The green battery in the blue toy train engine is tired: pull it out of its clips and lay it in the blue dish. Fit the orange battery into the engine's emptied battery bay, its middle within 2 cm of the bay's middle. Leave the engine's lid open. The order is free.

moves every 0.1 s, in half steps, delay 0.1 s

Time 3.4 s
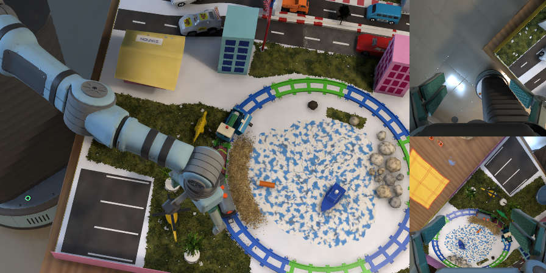C567 R513845355500600500442500582120e460789384 L450859594500600500558500418120e404821561

hold
R502506499501498497500
R509530495503494492500
R523570497506486481500
R546608515510476468500
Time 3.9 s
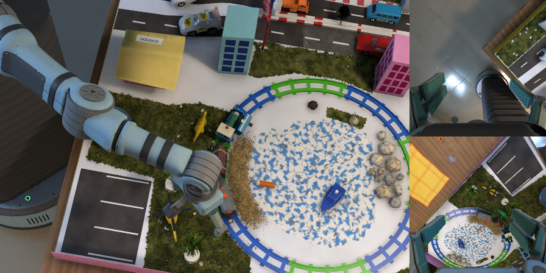C567 R514849355504600501439501580120e460790383 L450859594500600500558500418120e404820561

R577628555514466452500e465594462
R607612605516462438500e472612476
R630574649518462430500e487612505
R622530660517468433500
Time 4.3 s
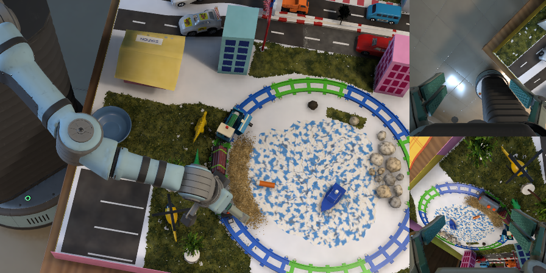C567 R531874371536592517425518563120e454808377 L450859593500600500558500418120e404820561

R592498632515478445500
R555486582510488463500
R519492528
hold
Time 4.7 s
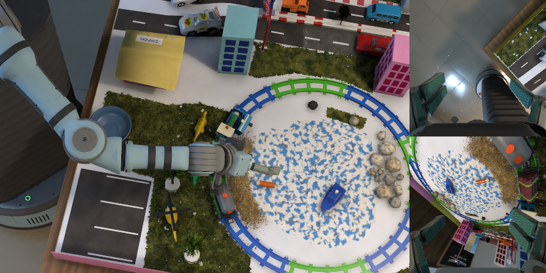C567 R548875394559575530425537555120e454823381 L450859594500600500558500418120e404820561

hold
hold
R494504523496500502460
R483510549494500505460
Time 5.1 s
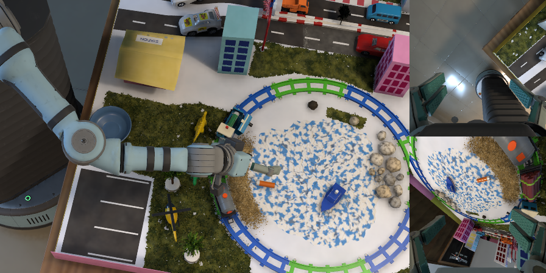C567 R548875394560574530425538555120e454823381 L450859594500600500558500418120e404820561

R474516572489500510460
R467520584488500513460
R464524592485502514460
R468526591483502515460
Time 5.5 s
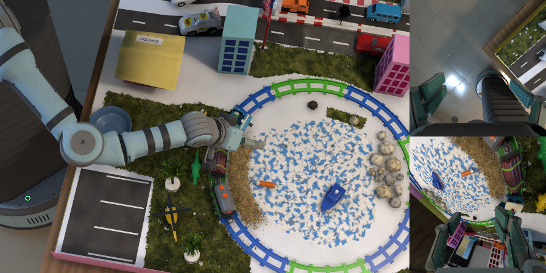C567 R542879410554581523423537552063e453825381 L450859594500600500558500418120e404820561

R470528587480502519467
R474530581480504522500
R481532564477504521500
R488530547475504522500
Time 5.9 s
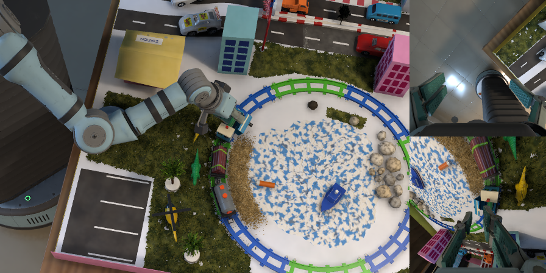C567 R536885427543590508420534549022e456841395 L450859594500600500558500418120e404821561

R492528529477504521500
R497522515480504519500
R497518508485504514500
R498512505489502510500
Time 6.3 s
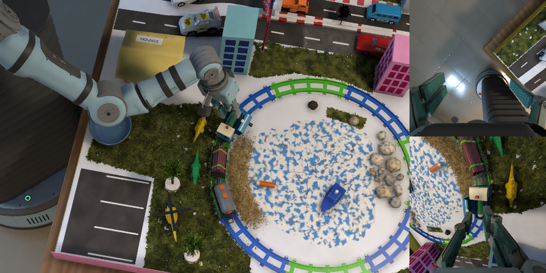C567 R535891433530595493417530547022e461847415 L450859594500600500558500418120e404821561

R499506503493500504500
hold
R498500501
hold
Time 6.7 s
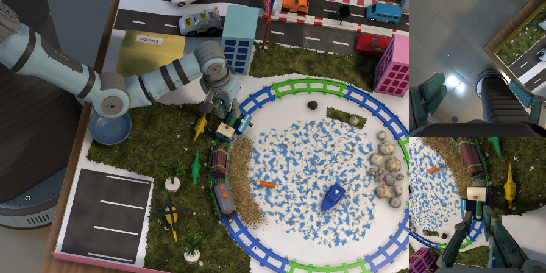C567 R535892433527596489416529546022e463847420 L450859594500600500558500418120e404820561

hold
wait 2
R504510498500502504495
R507522496500502509500
R508526498500502509500
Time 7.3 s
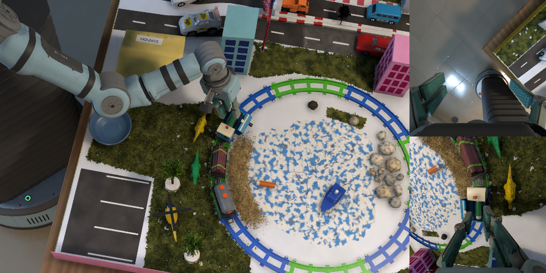C567 R535893433526596489416528546020e464847421 L450859594500600500558500418120e404820561

R506526499498502505500
R506522499
R504518500500500500500
R504514500
